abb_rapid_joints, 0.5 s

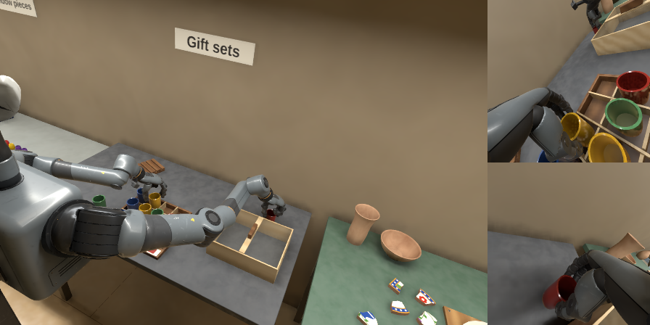R joints 51 39 -42 42 29 -58 63, 742 -465 892, 0 0 -100, 70 -72 0, 44, tips 17 15 124, 26 77 125, 6 76 124, -13 40 66. L joints 43 46 -64 111 30 -61 49, 557 33 910, 1 2 -100, -88 47 0, 52, tips 16 -11 124, 27 -80 125, 6 -79 125, -13 -41 60. Torso joints 705. Base. Camera -206 -624 1737, 80 27 -53, 39 -91 12
T_ROB_R: MoveAbsJ [51.0,39.1,-42.4,41.7,28.9,-58.3,63.2], vmax, fine, tool0;
T_ROB_R: g_MoveTo 44.3;
T_ROB_R: Set_thumb [17.0,15.4,123.7];
T_ROB_R: Set_index [26.2,76.7,125.1];
T_ROB_R: Set_middle [5.6,75.8,124.2];
T_ROB_R: Set_ring [-13.1,40.0,66.4];
T_ROB_L: MoveAbsJ [43.5,45.7,-64.3,111.4,30.0,-60.9,49.5], vmax, fine, tool0;
T_ROB_L: g_MoveTo 52.4;
T_ROB_L: Set_thumb [16.3,-11.0,123.7];
T_ROB_L: Set_index [26.6,-80.4,125.4];
T_ROB_L: Set_middle [5.6,-79.4,124.7];
T_ROB_L: Set_ring [-13.3,-41.2,60.2];
Set_torso [704.9];
Set_base [0.0,0.0,0.0];

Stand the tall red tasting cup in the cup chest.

T_ROB_R: MoveAbsJ [50.6,41.7,-43.3,46.2,30.2,-60.6,64.3], vmax, fine, tool0;
T_ROB_R: g_MoveTo 25.7;
T_ROB_R: Set_thumb [18.0,29.0,122.3];
T_ROB_R: Set_index [25.2,68.6,123.6];
T_ROB_R: Set_middle [5.6,71.1,123.4];
T_ROB_R: Set_ring [-13.1,40.1,61.7];
T_ROB_L: MoveAbsJ [43.5,55.3,-59.1,123.1,35.7,-65.8,51.1], vmax, fine, tool0;
T_ROB_L: g_MoveTo 61.0;
T_ROB_L: Set_thumb [16.3,-7.9,123.7];
T_ROB_L: Set_index [27.4,-85.2,124.4];
T_ROB_L: Set_middle [5.6,-85.2,124.7];
T_ROB_L: Set_ring [-13.2,-40.3,66.4];
Set_torso [707.0];
Set_base [-0.1,0.0,0.0];
